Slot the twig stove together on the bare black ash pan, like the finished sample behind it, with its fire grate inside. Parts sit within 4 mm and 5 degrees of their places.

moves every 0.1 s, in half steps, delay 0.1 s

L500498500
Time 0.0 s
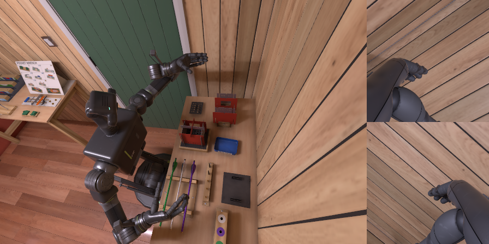C555 R459669288542489590588481457096t515488623i521606624m504606625r487607622l472604602e379748254 L493629416579488440439503420096t515512623i521394624m504394625r487393622l472396602e444690480

R498494500e495494497 L498494500
R496482499e486476491 L496482499e519500482
R496466499e480458487 L494466499500500498500e530496470
R498454500500500498500e478446489 L496454499e530486466
R498446500e483438486 L498446500e529474464
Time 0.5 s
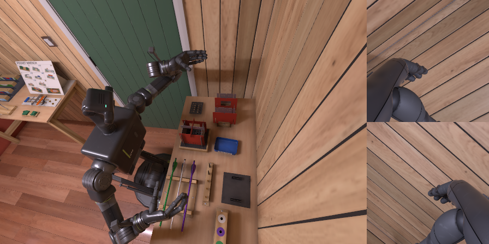C555 R458664288542489590588481457096t515488623i521606624m504606625r487607622l472604602e377744252 L492624416579487440439503421096t515512623i521394624m504394625r487393622l472396602e448689477

R498446500e487438487 L498446500e527470463
R500452498e488444491 L500450500e519470470
R500458498e488450497 L500456498e512472476
R500458500e488450497 L500458498e509472478
R500458500e490450498 L500458498e509472478
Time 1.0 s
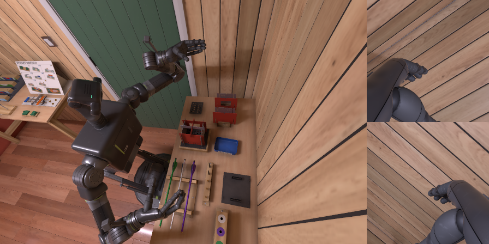C555 R458651288542489590588480457096t515488623i521606624m504606625r487607622l472604602e373729249 L492611416579488440439503421096t515512623i521394624m504394625r487393622l472396602e453682469

R500460498e490452498 L502460499e509474478
R502460499e490452498 L502460500e510474476
R502460499e490450498 L502460499e510474474
R500462500500500502500e490454498 L502462499e511474472
R500462500e490452498 L502460499e512474468
